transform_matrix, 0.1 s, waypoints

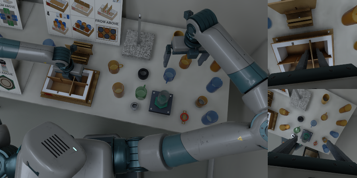R 415 -438 330, 0 0 -100, 0 -100 0, 128. L 479 53 45, 0 0 -100, -25 -97 0, 34. Base. Camera 35 -215 1150, 32 -3 -95, -5 -100 1
right matrix: 1.000 0.000 -0.002 0.415 0.000 -1.000 0.002 -0.438 -0.002 -0.002 -1.000 0.330; gripper: 0.128
left matrix: 0.967 -0.254 -0.003 0.479 -0.255 -0.967 -0.003 0.053 -0.002 0.003 -1.000 0.045; gripper: 0.034
base: 0.000 0.000 0.000

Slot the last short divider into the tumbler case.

right matrix: 1.000 0.000 -0.001 0.415 0.000 -1.000 0.001 -0.438 -0.001 -0.001 -1.000 0.330
left matrix: 0.969 -0.245 0.002 0.480 -0.245 -0.969 0.003 0.054 0.001 -0.004 -1.000 0.079
